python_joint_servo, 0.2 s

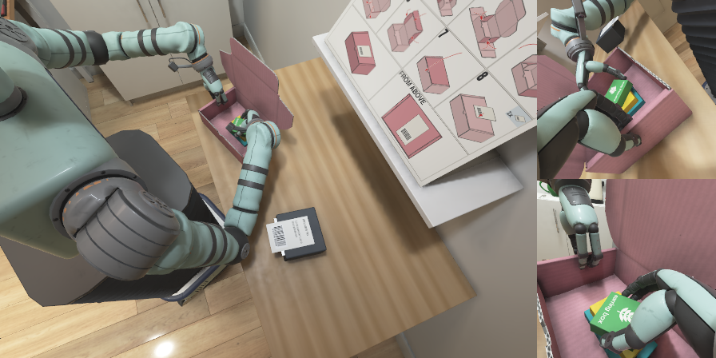R joints 20 13 -22 104 67 -79 37, 428 -9 786, -26 52 -81, 89 46 0, 54, tips 12 5 104, 18 71 105, 3 71 105. L joints 38 40 -36 102 101 -86 -20, 430 109 799, 0 0 -100, 1 100 0, 4, tips 13 -31 104, 18 -47 105, 2 -48 104. Torso joints 229. Base. Camera 147 -422 1506, 27 27 -92, 72 -70 1
right.servo_j([0.347, 0.236, -0.378, 1.819, 1.175, -1.377, 0.648])
right.gripper.move(0.054)
right.move_thumb(0.012, 0.005, 0.104)
right.move_index(0.018, 0.071, 0.105)
right.move_middle(0.003, 0.071, 0.105)
left.servo_j([0.657, 0.702, -0.630, 1.787, 1.755, -1.501, -0.354])
left.gripper.move(0.004)
left.move_thumb(0.013, -0.031, 0.104)
left.move_index(0.018, -0.047, 0.105)
left.move_middle(0.002, -0.048, 0.104)
torso.move(0.229)
base.move(0.000, 0.000, 0.000)

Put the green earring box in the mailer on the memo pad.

right.servo_j([0.346, 0.235, -0.378, 1.818, 1.174, -1.377, 0.648])
right.gripper.move(0.066)
right.move_thumb(0.012, -0.002, 0.104)
right.move_index(0.018, 0.079, 0.105)
right.move_middle(0.003, 0.081, 0.105)
left.servo_j([0.657, 0.703, -0.630, 1.789, 1.754, -1.501, -0.352])
left.gripper.move(0.000)
left.move_thumb(0.018, -0.059, 0.090)
left.move_index(0.016, -0.027, 0.095)
left.move_middle(0.004, -0.037, 0.099)
base.move(0.000, 0.000, -0.001)
